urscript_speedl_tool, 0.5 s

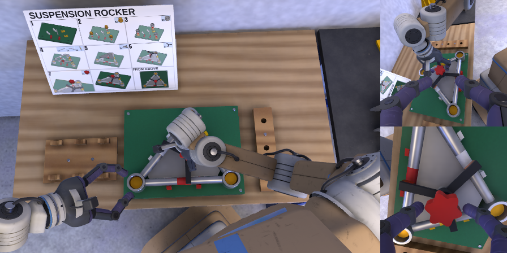R -9 1023 227, 0 100 0, -25 0 97, 55, tips 0 -36 146, 0 35 147. L -138 776 99, 69 63 36, 25 26 -93, 32, tips 0 25 146, 0 -24 147. Base. Camera 1159, 0 96 28, 100 0 0

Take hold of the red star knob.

speedl(in_tool([0.000, -0.001, 0.001, 0.00, 0.00, -2.06]), a=5) # right
rq_move(143) # right
set_thumb([0.000, 0.000, 0.000]) # right
set_index([0.000, 0.000, 0.000]) # right
speedl(in_tool([0.000, 0.000, 0.000, 0.00, 0.00, 0.00]), a=5) # left
rq_move(190) # left
set_thumb([0.000, 0.000, 0.000]) # left
set_index([0.000, 0.000, 0.000]) # left
set_base([0.000, 0.000, 0.000])
